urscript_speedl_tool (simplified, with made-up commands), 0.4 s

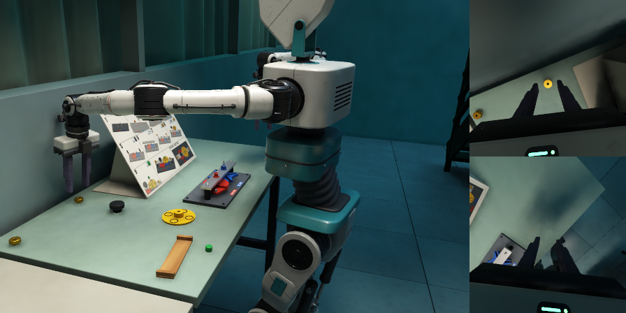R 126 374 1541, 0 100 0, 97 0 25, 42. L -476 482 1139, -12 99 7, 51 0 86, 50. Base. Camera 541, 1 31 95, 100 -3 0

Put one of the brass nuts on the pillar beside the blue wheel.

right: speedl(in_tool([0.000, 0.000, 0.000, 0.00, 0.00, 0.00]), a=5)
right: rq_move(171)
left: speedl(in_tool([-0.005, -0.001, 0.033, 0.00, 0.00, 0.00]), a=5)
left: rq_move(156)
set_base([0.000, 0.000, 0.000])
